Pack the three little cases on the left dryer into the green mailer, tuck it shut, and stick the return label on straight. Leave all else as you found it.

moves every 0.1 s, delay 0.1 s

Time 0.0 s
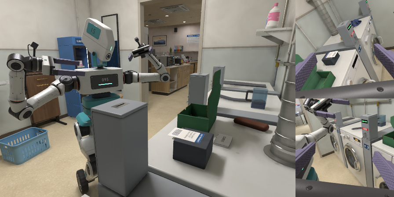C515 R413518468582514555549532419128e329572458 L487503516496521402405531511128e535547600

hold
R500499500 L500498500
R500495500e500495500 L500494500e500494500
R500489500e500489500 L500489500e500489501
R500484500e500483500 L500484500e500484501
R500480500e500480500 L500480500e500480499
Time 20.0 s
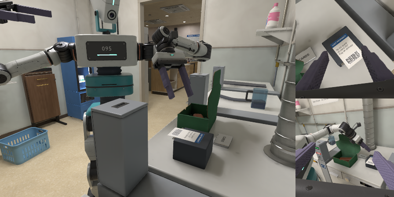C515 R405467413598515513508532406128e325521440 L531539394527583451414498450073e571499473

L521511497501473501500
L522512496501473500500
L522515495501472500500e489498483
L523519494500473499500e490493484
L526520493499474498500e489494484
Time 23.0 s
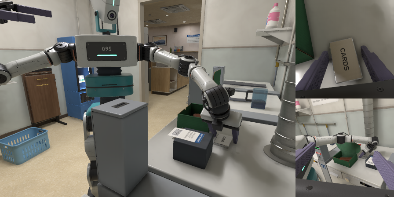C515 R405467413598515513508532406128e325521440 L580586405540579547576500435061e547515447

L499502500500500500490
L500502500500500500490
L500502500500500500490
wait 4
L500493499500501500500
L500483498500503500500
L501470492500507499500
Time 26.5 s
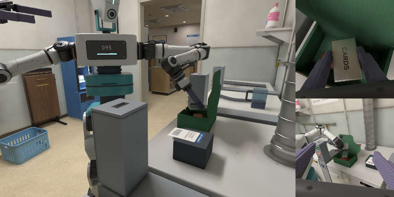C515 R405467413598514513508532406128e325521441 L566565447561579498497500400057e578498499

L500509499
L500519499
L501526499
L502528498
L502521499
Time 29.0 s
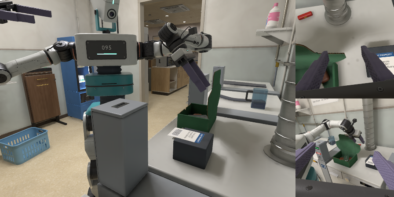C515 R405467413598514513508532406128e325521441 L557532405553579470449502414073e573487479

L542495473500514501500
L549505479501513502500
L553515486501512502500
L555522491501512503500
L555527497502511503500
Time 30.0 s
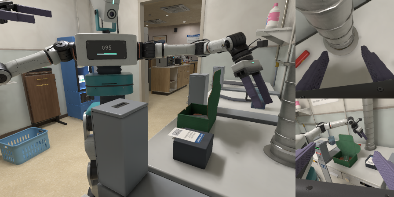C515 R405467413598514513508532406128e325521441 L609549395529586458417501445073e578494497

L549529526501509500500
L547528529499509500500
L546527531497509499500
L542527530495509497500
L536525525490507495500
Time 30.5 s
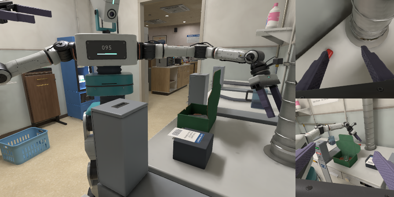C515 R405467413598514513508532406128e325521441 L635564409520585452408499460073e579498502

L529521518486506494500
L520514511485504494500
L512508505487501495500
L505503501493500497500
L501500499
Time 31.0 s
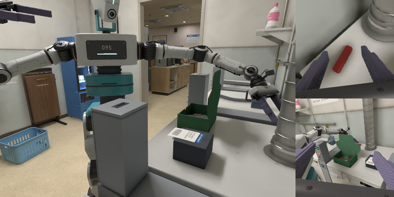C515 R405467413598515513508532406128e325521441 L647573417524570432406500467073e579501510

hold
hold
L502507499
L504514498
L506521496500501500500
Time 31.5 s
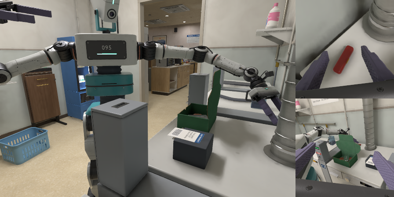C515 R405467413598514513508532406128e325521441 L648576416523570432405500467073e579502507

L507524495
L505523494e497515476
L503518495500500500460
L502510496500500500460
L501507499500500500460
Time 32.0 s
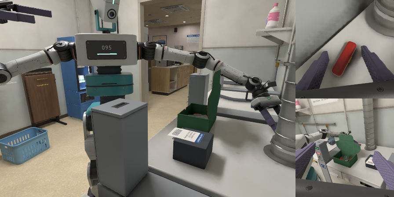C515 R405467413598515513508532406128e325521441 L651586413522570432405500469073e577510496

hold
L500500499500500500460
L500500499500500500467
hold
hold
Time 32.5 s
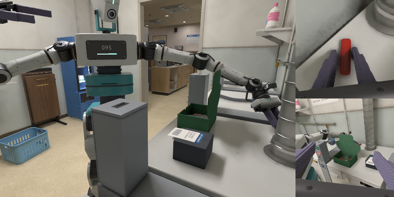C515 R405467413598514513508532406128e325521441 L651587413522569432405500469032e576511495

hold
hold
L500492501501499500500
L499484500502498501500
L497477499506494502500
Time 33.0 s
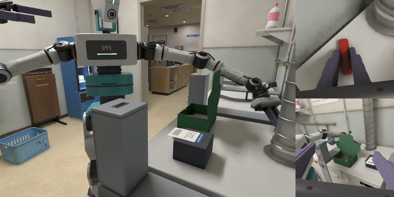C515 R405467413598515513508532406128e325521441 L651584413523570433405500468023e577510496

L494474499510490504500
L491473499510487504500
L486475498508486504500
L482475496507485504500
L474471494507483503500
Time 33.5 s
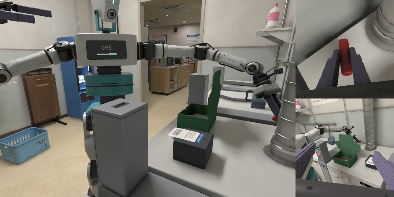C515 R405467413598514513508532406128e325521441 L645571412530581450414500449023e579498502

L466466492505482502500
L461463490502483501500
L457464490501485500500
L454467489500488499500
L452468489499490499500
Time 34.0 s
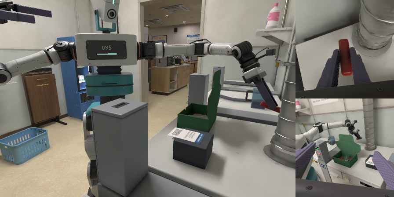C515 R405467413598515513508532406128e325521441 L622550407543584466435502424023e579493503

L450468489498491499500
L449469490498492498500e498488486
L448471492498493497500e497485482
L447473494498494497500
L445476497499495498500
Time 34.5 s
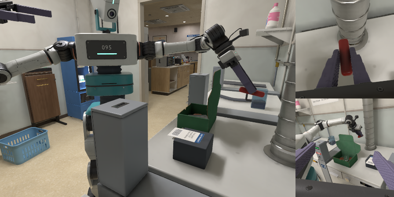C515 R405467413598514513508532406128e325521441 L594533402552579468447501415023e577487496

L444479500499496498500
L442484505499496499500
L442489511500496500500e491483477
L446498519501496500500
L452507527502496501500
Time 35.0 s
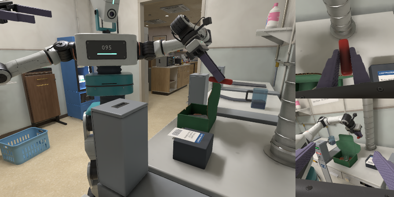C515 R405467413598515513508532406128e325521441 L567524405557576470453500412023e574480486

L463518534502494502500
L475527539502492503500
L489535542502490503500
L501540543502488502500
L511543542502487500500e507515515
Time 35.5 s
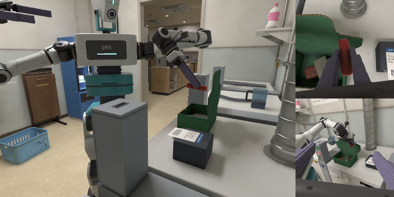C515 R405467413598514513508532406128e325521441 L554539428560578480469500405023e575484485

L517544539501487499500
L520544535500489497500
L520542531499493494500
L516533522498497493500
L510523513498500493500
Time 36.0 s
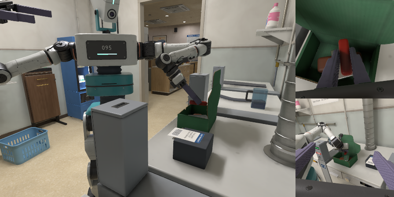C515 R405467413598515513508532406128e325521441 L563560444567573490484500401023e577492493

L505512506
hold
hold
hold
L500507500
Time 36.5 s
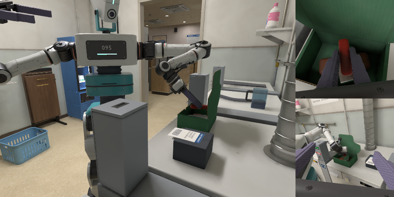C515 R405467413598515513508532406128e325521441 L565565447571570488484500401023e578495494

L501515500
L503520500
L503522500
L502517500
L501510500500501500513
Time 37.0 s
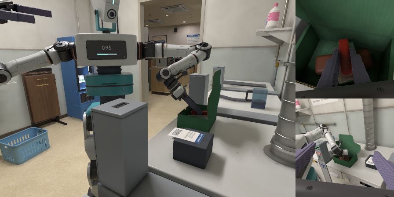C515 R405467413598515513508532406128e325521441 L567574447571570489484500401023e577497492

L500505500
hold
hold
hold
hold
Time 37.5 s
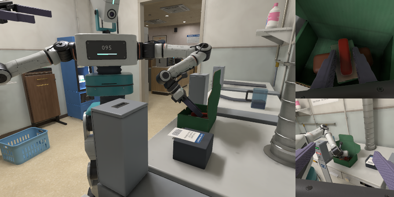C515 R405467413598514513508532406128e325521441 L567576447571569488483500401036e577498491

hold
hold
L499490500e501495502
L497479500e502491503
L495472495500501500500
L492470487500503499500
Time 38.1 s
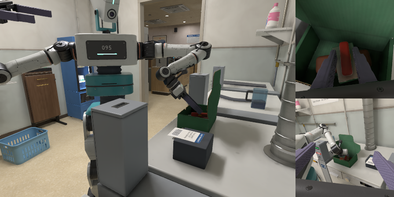C515 R405467413598514513508532406128e325521441 L565568446571570487483500402036e577495492

L488471475500508498500
L483473463500514498500
L479474457500519499500
L476474455500522500500e494484486
L474473458500523500500
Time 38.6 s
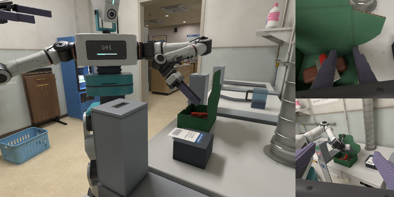C515 R405467413598514513508532406128e325521441 L557554429567568471460501408036e575491485

L471473463500524500500
L469473466500525501500
L469473468499525501500
L468474471499525500500
L467475474498526499500e501491508
